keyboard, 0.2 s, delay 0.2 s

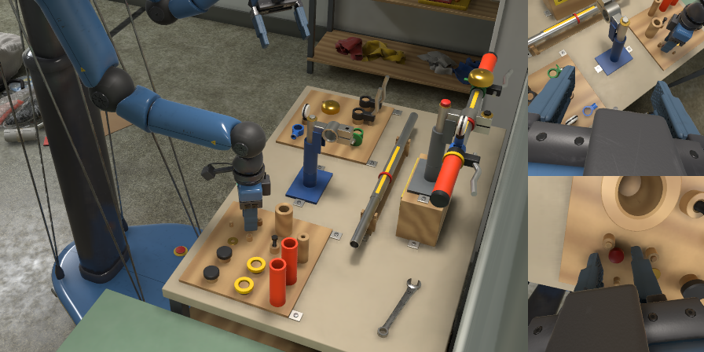R -44 1064 1132, -1 100 0, 11 0 -99, 36. L 41 784 1457, 28 67 -69, -93 -1 -38, 94. Base. Camera 1088, -1 64 77, 100 1 0

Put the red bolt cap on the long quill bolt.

R> f1
